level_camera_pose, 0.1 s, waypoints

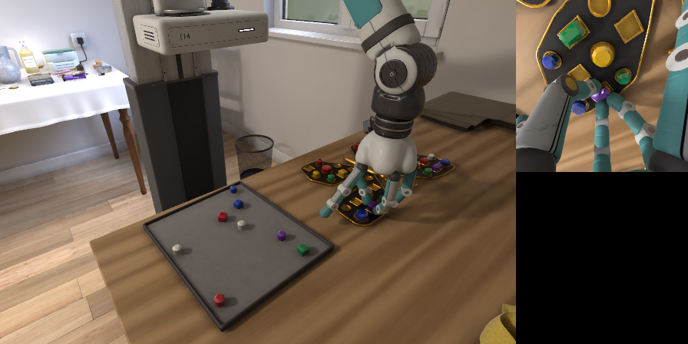R 220 362 477, 0 100 0, 60 0 -80, 14, tips 0 -16 147, 109 -35 133, 8 12 146, -8 12 146, -105 -34 137. Camera 385, -1 52 86, 100 2 0
R555590369500600500560500420014t500500500i500500500m500500500r500500500l500500500

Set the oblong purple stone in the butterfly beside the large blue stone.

R555590369500600500560500420018t500498500m501502500r498502500l498500499
